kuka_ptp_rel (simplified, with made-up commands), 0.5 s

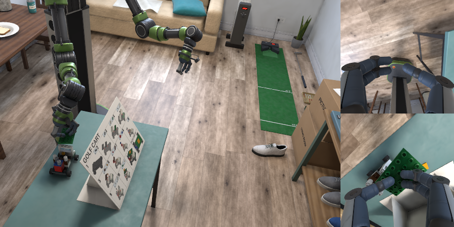R joints 34 20 86 -34 -86 -121, 492 -570 132, 0 1 -100, 12 99 1, 11, tips 0 -14 129, 12 14 130, -12 14 131. L joints 0 33 77 41 -103 105, 658 151 206, 0 0 -100, 5 -100 0, 20, tips 0 19 129, 12 -18 131, -12 -18 131. Torso joints 659. Base. Camera 1363 -1161 1142, -38 66 -64, 82 57 10

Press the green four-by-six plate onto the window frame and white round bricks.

R: PTP_REL {A1 1.44, A2 6.60, A3 -12.77, A4 -1.44, A5 2.79, A6 6.60}
R: GRIP(0.0)
L: PTP_REL {A1 0.02, A2 -0.08, A3 0.18, A4 0.03, A5 -0.07, A6 0.04}
L: GRIP(20.5)
